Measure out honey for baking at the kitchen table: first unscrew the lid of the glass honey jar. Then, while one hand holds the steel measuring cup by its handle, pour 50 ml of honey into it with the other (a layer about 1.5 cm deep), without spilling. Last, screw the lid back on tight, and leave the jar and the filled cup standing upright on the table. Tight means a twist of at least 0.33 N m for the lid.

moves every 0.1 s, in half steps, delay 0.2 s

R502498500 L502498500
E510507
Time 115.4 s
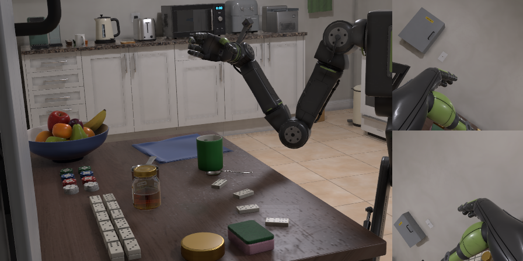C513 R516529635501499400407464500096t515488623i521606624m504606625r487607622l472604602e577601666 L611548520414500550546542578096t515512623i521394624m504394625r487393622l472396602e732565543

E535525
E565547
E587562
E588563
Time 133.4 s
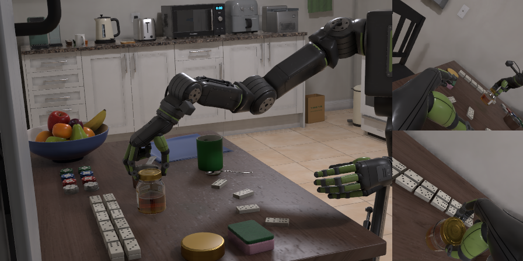C513 R472599570500600500403500475050t514513624i524579625m506577625r490540563l479539557e545565634 L575597549412519544547511588096t515512623i521394624m504394625r487393622l472396602e703590559

Rr500500497l500500498
Rm499475491r500500497l500500498
hold
Rr500501497l500501498
R503498499
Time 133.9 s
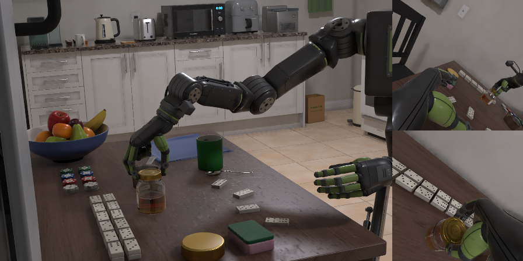C513 R472599570500600500403500475050t515513624i524579625m506577625r490540559l479540554e545565634 L575597549412519544547511588096t515512623i521394624m504394625r487393622l472396602e703590559

hold
Rr500501499l500501499
hold
hold
R504480500r499501499l500501499
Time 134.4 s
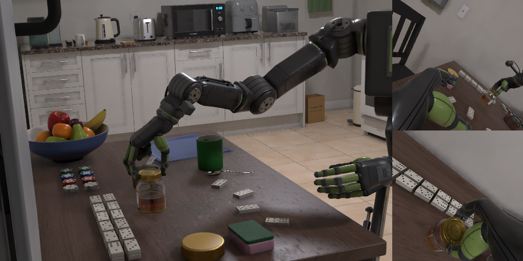C513 R472599570500600500403500475050t514513624i523579625m506577625r490541557l479541552e545564634 L575597549412519544547511588096t515512623i521394624m504394625r487393622l472396602e703590559

R504456500500498500500
R525440498499496502500
R562440495499494502500
R591460492500492500500
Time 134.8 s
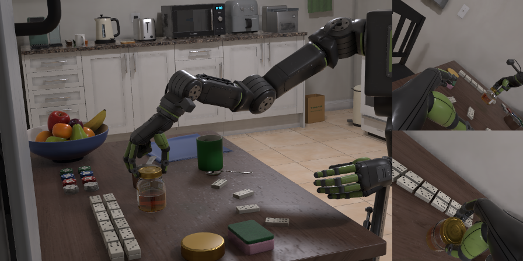C513 R472596570501600500403501474050t515513624i523579626m506577625r490542556l478542551e544563633 L575597548412519544547511588096t515512623i521394624m504394625r487393622l472396602e703590559

R600478492500490500500
R603492491501492498500
R603496489501492498500e516530514
R603496491501492498500
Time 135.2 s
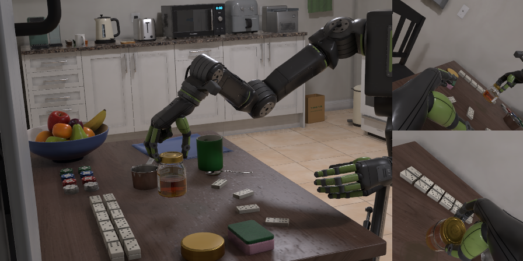C513 R488588568499600500405499469050t515513624i523579626m506577625r490542556l478542551e546569638 L575597549412519544547511588096t515512623i521394624m504394625r487393622l472396602e703590559

R603494491501492498500
R605496490501492498500
R603496491500492500500
R603496491500492500500
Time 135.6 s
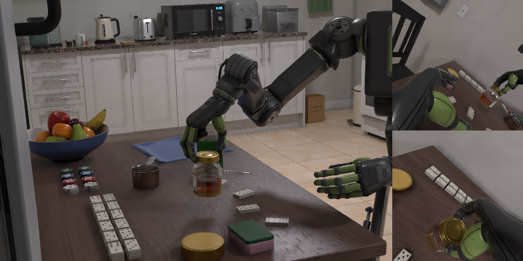C513 R510588566500600500407500463050t515513624i523579626m506577625r490542556l478542551e550576640 L575597548412519544547511588096t515512623i521394624m504394625r487393622l472396602e703590559

R605496490501492498500
R601498490501492498500
R595504492500492500500
R582512493500492500500
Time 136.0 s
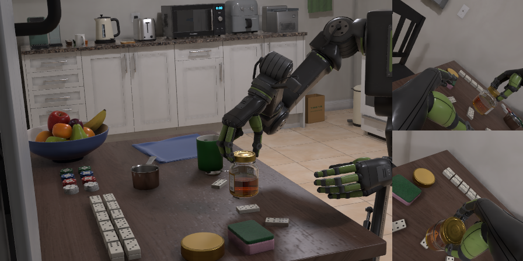C513 R531588564500600500409500458050t515513624i523579626m506577625r490542556l478542551e555582638 L575597549412519544547511588096t515512623i521394624m504394625r487393622l472396602e703590559

R569520493501494498500
R545526496501496498500e514514504
R522532499
R506522501500498500500
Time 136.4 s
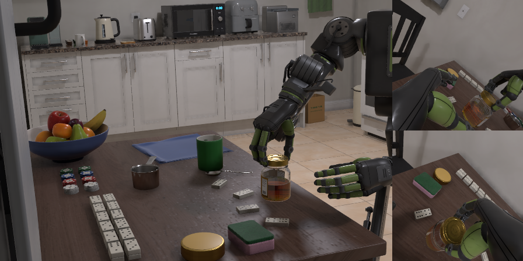C513 R549591562500600500412500453050t515513624i523579626m506577625r490542556l478542551e561586636 L575597548412519544547511588096t515512623i521394624m504394625r487393622l472396602e703590559

R502508501
hold
hold
hold
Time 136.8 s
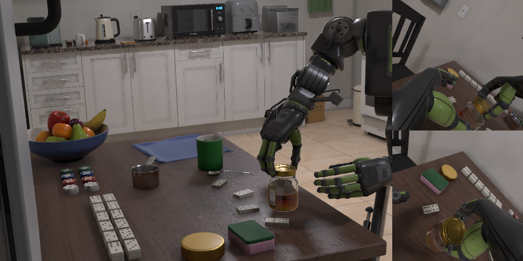C513 R552596561500600500412500452050t515513624i523579626m506577625r490542556l478542551e563588638 L575597548412519544547511588096t515512623i521394624m504394625r487393622l472396602e703590559

R502498501
R502502501
R502506501
R502506501t503547484r500501500
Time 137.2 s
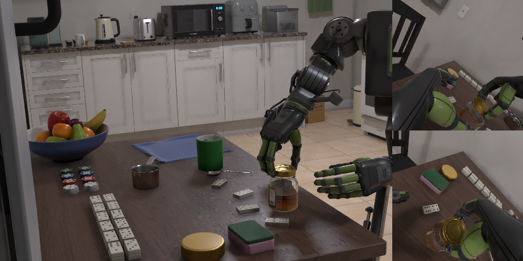C513 R551597561501600500412500452050t515513624i523579626m506577625r490542556l478542551e563588638 L575597548412519544547511588096t515512623i521394624m504394625r487393622l472396602e703590559

R504506502
R504506502
R502494501
R504494502
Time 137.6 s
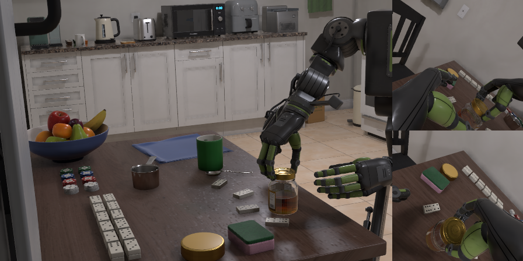C513 R551599561500600500412500452050t514513624i523579625m506577625r490543556l478542551e563589639 L575597549412519544547511588096t515512623i521394624m504394625r487393622l472396602e703590559

hold
hold
hold
R502496501
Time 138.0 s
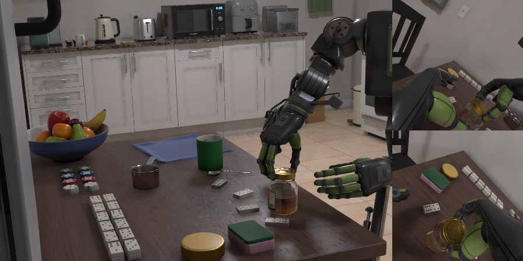C513 R551598561500600500412500452050t514513624i523579626m506577625r490543556l478542551e563589639 L575597548412519544547511588096t515512623i521394624m504394625r487393622l472396602e703590559

hold
hold
R502498501
hold
hold
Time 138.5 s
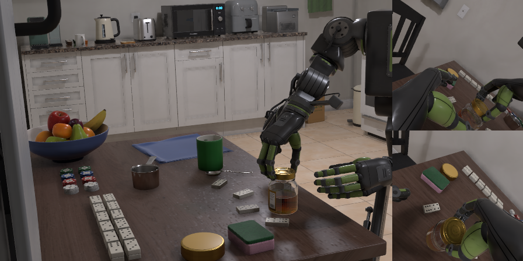C513 R551598561501600500412500452050t513513624i523579626m506577625r490543556l478542551e563589639 L575597548412519544547511588096t515512623i521394624m504394625r487393622l472396602e703590559

Rt503530493i499484497m500485496 L496502505
Rt500505500i500497500m500497500 L490506507
Rt500498500i500502500m500502500 L485508509
R504500502t500497500i499504500m500504500 L484510511
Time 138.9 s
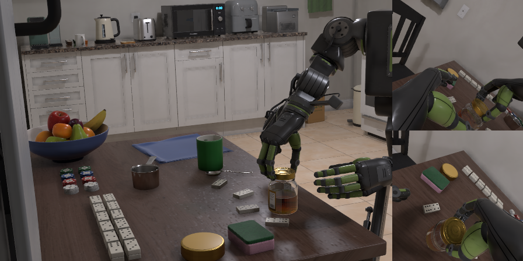C513 R551599561500600500412500452050t513513624i523579626m506577625r490543556l478542551e563589639 L574597549412519544547511588096t515512623i521394624m504394625r487393622l472396602e703591560

Rt501492500i500508500m500508500r500499501l500499501 L484510512
Rt502483499i500519499m500519499r500499502l501497503 L484508511
Rt502488499i500515499m500515499r500498506l501497504 L485508509
R502496501t501495500i500506500m500508500r500499504l501499505 L488508508
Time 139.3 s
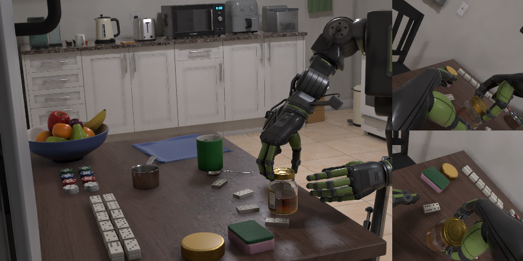C513 R551599561500600500412500452059t513509624i523583626m506582626r490543556l478542551e563589639 L571600551413519545547511588096t515512623i521394624m504394625r487393622l472396602e699592562

R502492501l500500504 L488506508
R502486501t500502500r500498503l500500502 L490506509
R502480501t500502500i500499500m500499500r500498503l500500502 L493504506
R502476501r500499503 L494504504
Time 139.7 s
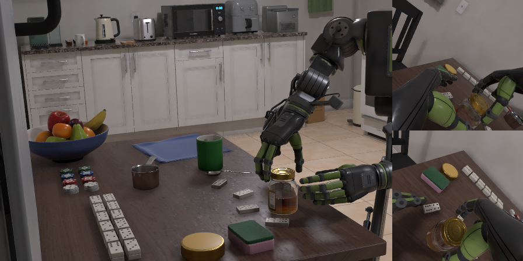C513 R551598561501600500412500452083t515498624i523595625m506595626r490541561l478540556e563589639 L567602553413519545547511588096t515512623i521394624m504394625r487393622l472396602e695593565

R502482501r500500502l501500502 L497500503
hold
Rr500501501
Rr500501501l500500501
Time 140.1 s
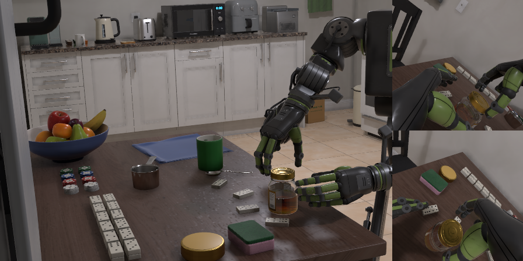C513 R551595561501600500412500452080t515499624i523594626m506595626r490539564l478539558e562588637 L565603554413519545547511588096t515512623i521394624m504394625r487393622l472396602e693594566

hold
hold
hold
R502498501
L502498501
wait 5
Le498506510
hold
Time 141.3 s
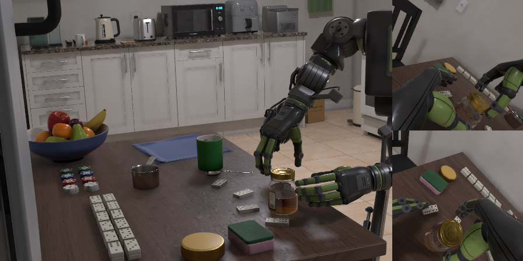C513 R551595561501600500412500452080t515499624i523594626m506595626r490540566l478539560e562588637 L565603554412519544547511588096t515512623i521394624m504394625r487393622l472396602e693594566

hold
Le497506512
hold
Le496508514
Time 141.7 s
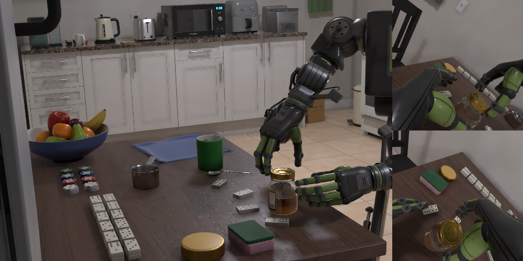C513 R551595561501600500412500452080t515499624i523594626m506595626r490540566l478539560e562588637 L565603554413519545547511588096t515512623i521394624m504394625r487393622l472396602e693595567

L503498499
Le496510520
Le492514527
Le490516533
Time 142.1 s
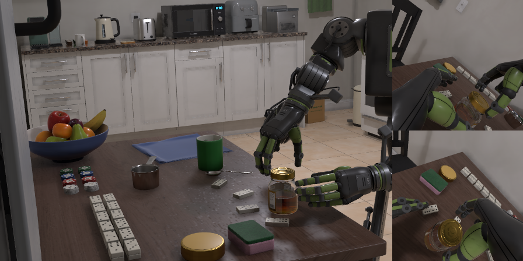C513 R551595562501600500412500452080t515499624i523594626m506595626r490540566l478539560e562588637 L565603554413519545547511587096t515512623i521394624m504394625r487393622l472396602e693596570

Le487516538
L497498503t500496501i500505501m500505500r500505500l500503502e481514542
L478510510
L459522519m500505500r500505500l500503502e468482484
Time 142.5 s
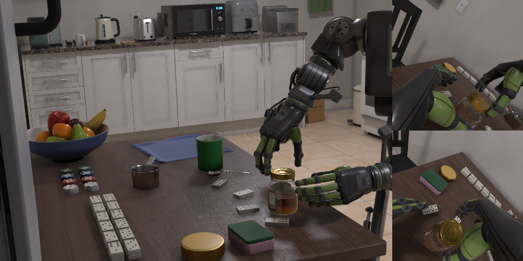C513 R551595562501600500412500452080t515499624i523594626m506595626r490540566l478539560e562588637 L565603554413519545547511587096t515512623i521394624m504394625r487393622l472396602e691600577

L447524525t500494501i500503500m500500501l500502501e462466457
L447524527t500499500i500501500m500501500e455452443
L446522528e444448453
L447518527i500499500e437452474
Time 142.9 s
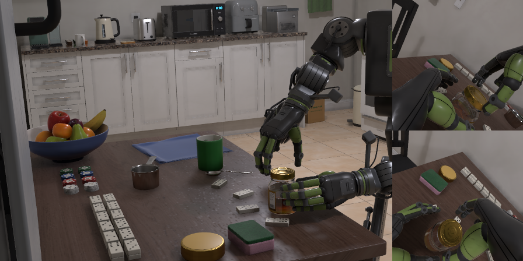C513 R551595561501600500412500452080t515499624i523594626m506595626r490540566l478539560e562588637 L556608558413519545547511587091t515506625i521401625m504398626r488399622l472400604e684596575

L454512525i500499500e441460491
L465508519e450468500
L483502510e472482503
Lt500499501e490492502
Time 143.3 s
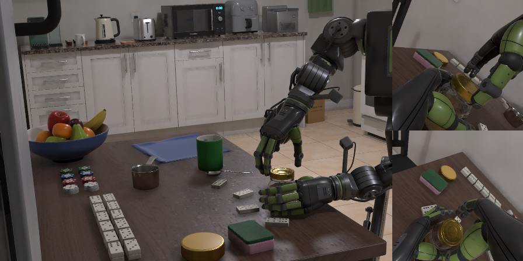C513 R551595562501600500412500452080t515499624i523594626m506595626r490540566l478539560e562588637 L545612564413519545547511587093t515508624i521400625m504400625r488399622l472400605e671586568

hold
Lt499498501
hold
R502498501
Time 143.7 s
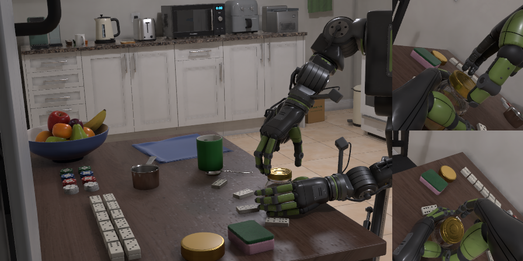C513 R551595561500600500412500452080t515499624i523594626m506595626r490540566l478539560e562588637 L543612565413519545547511587093t515508624i521400625m504400625r488399622l472400605e668584569

Lt500501500i500504500m500503500r500504500
Li500505500m500505500r500505500l500501500
Li500505500m500505500r500505500
Li500505500m500505500r500505500l500499500
Li500505500m500505500r500505500l500504502
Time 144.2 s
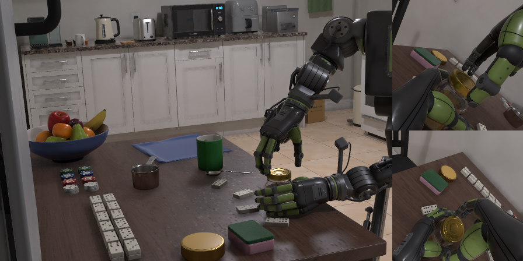C513 R551595561501600500412500452080t515499624i523594626m506595626r490540566l478539560e562588637 L543612565413519545547511587090t514508624i521403625m504402625r488402622l472400605e668584569

Li500505500m500505500r500505500l501514505
Li500505500m500505500r500505500l501500500
Li500505500m500505500r500505500l500502501
Li500505500m500505500r500505500l500508501
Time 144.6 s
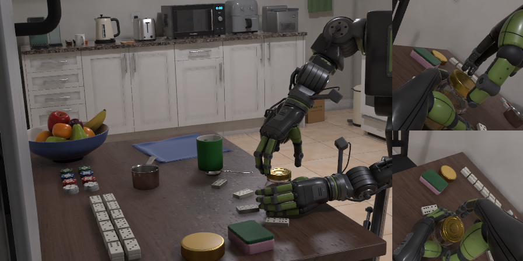C513 R551595561501600500412500452080t515499624i523594626m506595626r490540566l478539560e562588637 L543612565413519545547511587084t515508624i521409625m504408625r488408622l472405607e668584569

Li500505500m500505500r500505500
Li500505500m500505500r500505500
Li500505500m500505500r500505500l500506500
Li500505500m500505500r500505500l500505500
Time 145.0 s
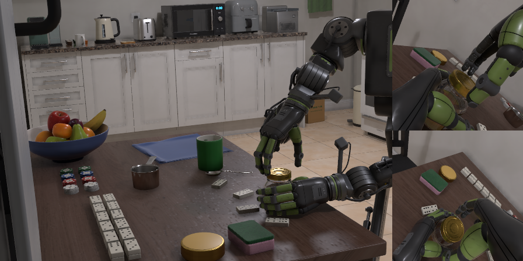C513 R551595561501600500412500452080t515499624i523594626m506595626r490540566l478539560e562588637 L543612565413519545547511587078t515508624i521415625m504414625r488414621l472415609e668584569

Lt500501500i500505500m500505500r500505500l500505500
Li501500500m500505500r500505500l500501500
Li500499500m500505500r500505500
Lm500505500r500505500
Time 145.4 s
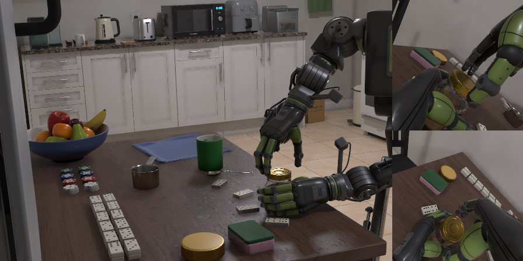C513 R551595561501600500412500452080t515499624i523594626m506595626r490540566l478539560e562588637 L543612565413519545547511587073t515508624i521421625m504420625r488420622l472420609e668584569

Lm500505500r500505500
Lm500505500r500502500
Lm500505500r500499500
Lm500505500
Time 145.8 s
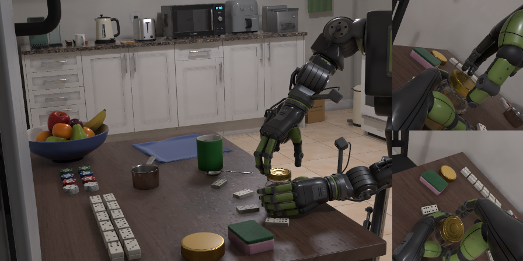C513 R551595561501600500412500452080t515499624i523594626m506595626r490540566l478539560e562588637 L543612565413519545547511587071t515509624i521420625m504427625r488426622l472420609e668584569

Lm500505500
Lm500505500
Lt500485503i500507500m500503499r500502500l500502500
Lt501465503i500516498m500507497r500504499
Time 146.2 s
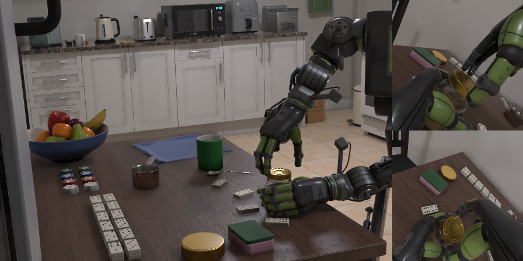C513 R551595561501600500412500452080t515499624i523594626m506595626r490540566l478539560e562588637 L543612565413519545547511587068t515509624i521420625m504432626r488425622l472420609e668584569

Lt502449498i499524494m500512494r500506499l500504500
Li499522495m500514494r500507498l500505500
Li499519496l501506500
Lt500465496r501507499l501506500
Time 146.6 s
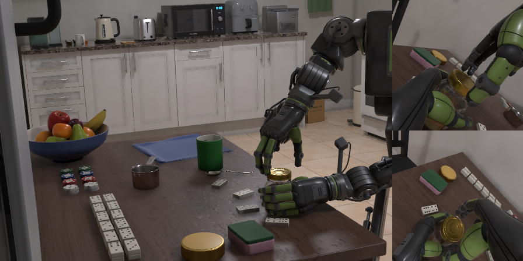C513 R551595562501600500412500452080t515499624i523594626m506595626r490540566l478539560e562588637 L543612565413519545547511587047t516492627i521427624m504433625r487426621l472421609e668584569

hold
hold
R495510498t500506500i500496500m500495500
R487522494 Lt498466496r500507498l502506500
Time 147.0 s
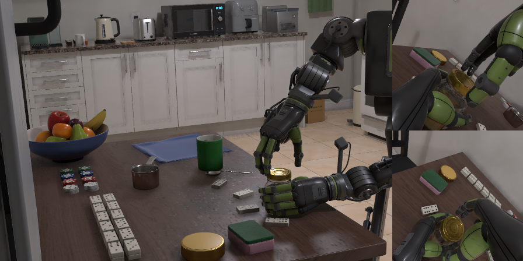C513 R551595561501600500412500452080t515499624i523594626m506595626r490540566l478539560e562588637 L543612565413519545547511587044t516489626i520426624m504434625r488427622l472422609e668584569

R489516495t500506500i500496500m500495500
Rt500506500i500496500m500495500
Rt500506500i500496500m500495500
Rt500505500i500495500m500495500
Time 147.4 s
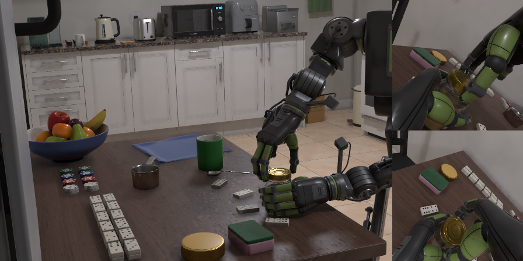C513 R549598560501600500412501452070t515505624i523590625m506589626r490540566l478539560e563588638 L543612565413519545547512587044t516489626i520426624m504434625r487428621l472422609e668584569

Rt500505500i500496500m500495500 Lt497466496i500518497
R502498501t500505500i500495500m500495500
Rt500499500i500495500m500495500
Rt500499500i500495500m500495500
